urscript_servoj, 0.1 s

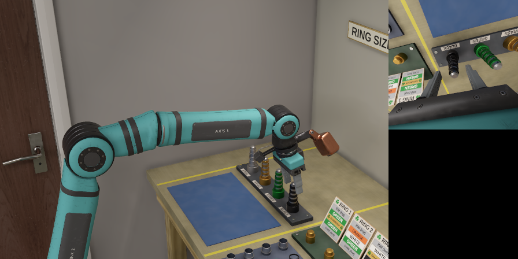R joints 1 10 87 1 70 -3, 813 -6 105, 21 1 -98, -3 100 1, 58. Camera 72 -1310 999, 29 86 -43, 94 -33 -4
servoj([0.0117, 0.1821, 1.5194, 0.0156, 1.2232, -0.0479])
rq_move(121)

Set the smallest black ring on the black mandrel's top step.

servoj([0.0111, 0.1795, 1.5218, 0.0143, 1.2241, -0.0472])
rq_move(116)
